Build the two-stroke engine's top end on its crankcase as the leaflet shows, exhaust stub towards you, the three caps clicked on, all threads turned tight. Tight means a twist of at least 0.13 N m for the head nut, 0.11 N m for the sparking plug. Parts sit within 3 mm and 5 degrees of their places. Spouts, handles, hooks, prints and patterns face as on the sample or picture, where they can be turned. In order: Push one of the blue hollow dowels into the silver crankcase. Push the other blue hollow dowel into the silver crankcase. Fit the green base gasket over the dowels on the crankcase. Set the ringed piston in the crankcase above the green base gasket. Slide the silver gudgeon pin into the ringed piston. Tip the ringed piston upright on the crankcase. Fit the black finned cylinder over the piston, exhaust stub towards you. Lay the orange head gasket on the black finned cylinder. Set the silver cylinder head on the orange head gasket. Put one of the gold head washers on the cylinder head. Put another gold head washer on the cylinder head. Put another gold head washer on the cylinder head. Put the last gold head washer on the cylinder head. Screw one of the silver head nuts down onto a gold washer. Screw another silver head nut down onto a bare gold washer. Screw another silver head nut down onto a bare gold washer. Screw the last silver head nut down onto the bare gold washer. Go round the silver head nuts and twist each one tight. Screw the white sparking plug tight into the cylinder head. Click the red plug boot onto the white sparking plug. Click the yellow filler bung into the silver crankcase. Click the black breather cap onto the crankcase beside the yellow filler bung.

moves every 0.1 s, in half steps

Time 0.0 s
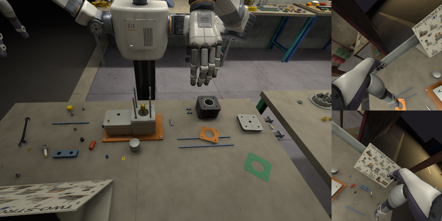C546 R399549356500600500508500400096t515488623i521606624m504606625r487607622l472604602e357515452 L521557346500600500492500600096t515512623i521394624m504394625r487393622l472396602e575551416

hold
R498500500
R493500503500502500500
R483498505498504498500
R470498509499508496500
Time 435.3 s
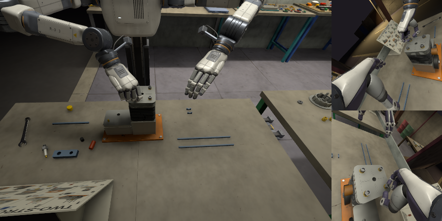C546 R472601359500600500576500435008t518531606i518565608m506543574r490540566l479539559e372542394 L534588364489598487564518575096t515519619i521388621m504388622r488387618l472389598e598533457

R515502476i500497499e522496492
R528500489i500499500e528492489
R531498506e526498491
R527500521e520502493
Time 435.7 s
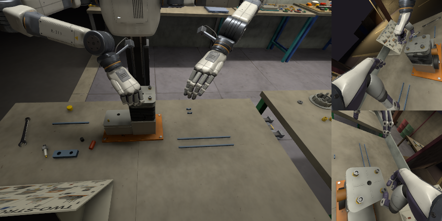C546 R475602356500600500576500435008t516530607i518563608m506543574r490540566l479539559e377541392 L534588364489598487564517575096t515519619i521388621m504388622r488387618l472389598e597533457

R517498530
R508500536
R495498529t505501499
R477498514
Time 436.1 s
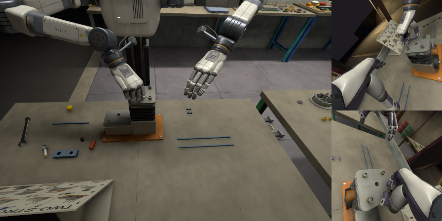C546 R476601362500600500576500435008t518530606i518563608m506543574r490540566l479539559e376541392 L534588364489598487564517575096t515519619i521388621m504388622r488387618l472389598e597533457

R469500494t499500500
R471502478t499500500
R480502466
R488502457
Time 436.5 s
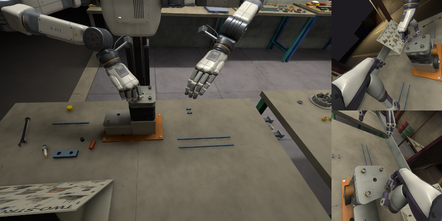C546 R472601360500600500576500435009t518530606i518566609m506543574r490540566l479539559e372541394 L534588364489598486564518575096t515519619i521388621m504388622r488387618l472389598e598533457

R511502474i500497498
R528500489i500500499
R533498508
R527498521
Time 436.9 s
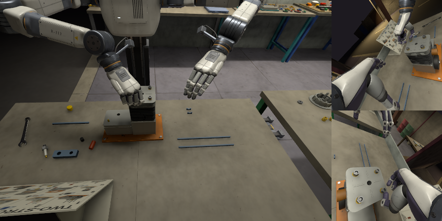C546 R475601356500600500576500435009t515529607i518564607m506543574r490540566l479539559e376542392 L533588364489598487564517575096t515519619i521388621m504388622r488387618l472389598e597533457

R517500532e507492497
R507502538t507501499e496494501
R495498529t507501499
R477498512t502501500
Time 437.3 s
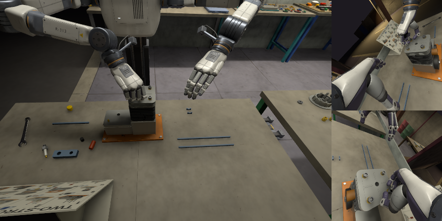C546 R476601362500600500576500435008t518530606i518564607m506543574r490540566l479539559e376541392 L534588364489598487564518575096t515519619i521388621m504388622r488387618l472389598e598533457

R469502494t499500500
R471502478
R480502466i500499500
R489502459i500496499
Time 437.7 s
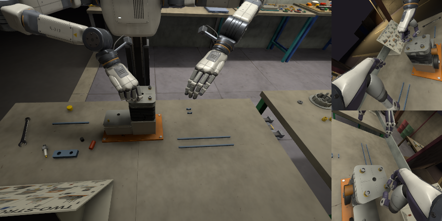C546 R472601361500600500576500436010t518530606i518567608m506543574r490540566l479539559e372541394 L534588364489598487564518575096t515519619i521388621m504388622r488387618l472389598e598533457

R500500478i500497500
R503500492i500499500
hold
hold
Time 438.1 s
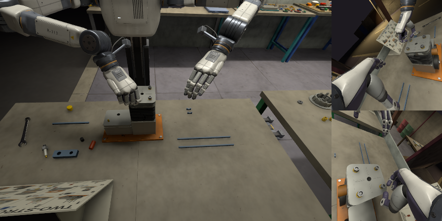C546 R472601357500600500576500435008t518530606i518563608m506543574r490540566l479539559e373541393 L534588364489598487564517575096t515519619i521388621m504388622r488387618l472389598e597533457

hold
R500502498
R513502498
R527502499
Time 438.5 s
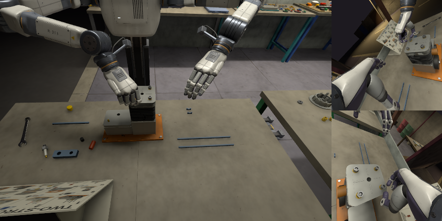C546 R473602356500600500576500435008t517530606i518563608m506543574r490540566l479539559e374541393 L534588364489598487564517575096t515519619i521388621m504388622r488387618l472389598e597533457

R531500510
R525500519
R515500531
R507500538t505502499
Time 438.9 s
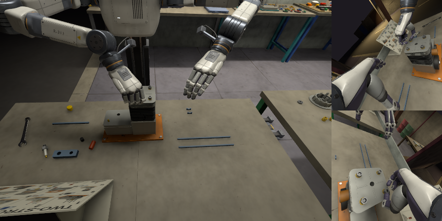C546 R476602359500600500576500435009t514529607i518563608m506543574r490540566l479539559e377542392 L533588364489599487564517575096t515519619i521388621m504388622r488387618l472389598e597533457

R493498527t505502499e485494505
R476500510t502501500e474492509
R467500492t499500500e474492509
R471502478
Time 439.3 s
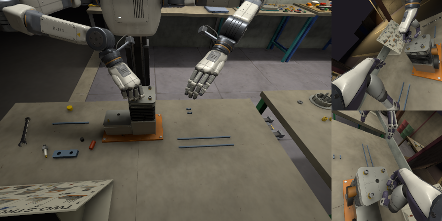C546 R474601363501600500577500436008t518531606i518565608m506543574r490540566l479539559e373541393 L534588364489598487564518575096t515519619i521388621m504388622r488387618l472389598e598533457

R482502464
R490502455
R513502474
R528498491
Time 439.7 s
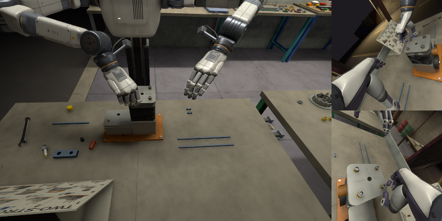C546 R472602357500600500576500435008t517531606i518564608m506543574r490540566l479539559e374541393 L534588364489598487564517575096t515519619i521388621m504388622r488387618l472389598e597533457

R533498510
R527498521
R515500531t503500500
R505500538
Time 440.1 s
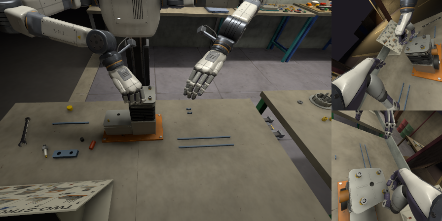C546 R476602359500600500576500435009t513529607i518564608m506543574r490540566l479539559e377542392 L533588364489599487564517575096t515519619i521388621m504388622r488387618l472389598e597533457

R493498529t507501499
R477500512t502501499
R469502492t500501500
R471502478e482494507
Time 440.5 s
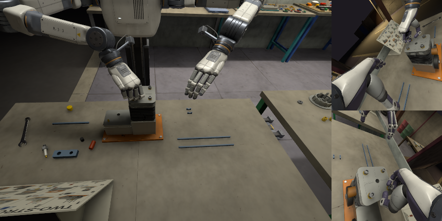C546 R474601363501600500577500436009t519530606i518565608m506543574r490540566l479539559e373542393 L534588364489598487564518575096t515519619i521388621m504388622r488387618l472389598e598534457

R482502464t499500500e496488501
R491504460e507492497
R515502476e518502493
R528498491
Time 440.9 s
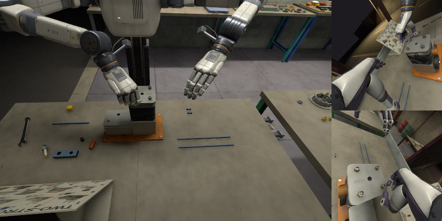C546 R472602356500600500576500435008t518530606i518564608m506543574r490540566l479539559e374541393 L533588364489599487564517575096t515519619i521388621m504388622r488387618l472389598e597533457

R533498508
R527498521
R515500531
R506500536t506502499
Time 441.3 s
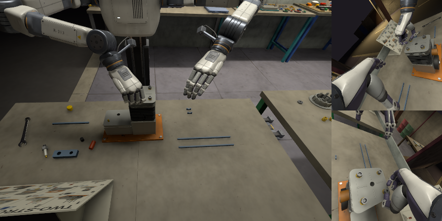C546 R476602359500600500576500435010t514529607i518564608m506543574r490540566l479539559e377541392 L533588364489599487564517575096t515519619i521388621m504388622r488387618l472389598e597533457

R491500527
R475500512t501501500
R469500492t499500500
R473500479
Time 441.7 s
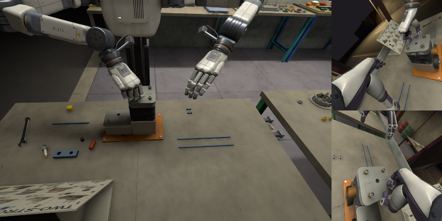C546 R474601363501600500577500436008t518531606i518565608m506543574r490540566l479539559e373541393 L534588364489598487564518575096t515519619i521388621m504388622r488387618l472389598e598533457

R482502464
R493502462
R515502476i500497499e520492491
R528500491i500499500e528494489 Le500504500
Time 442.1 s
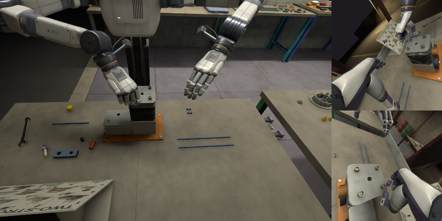C546 R472602356500600500576500435008t518531606i518563608m506543574r490540566l479539559e374541393 L533588364489599487564517575096t515519619i521388621m504388622r488387618l472389598e597533457

R533498508
R527498521i500501500
R515498531
R506500536t506501499
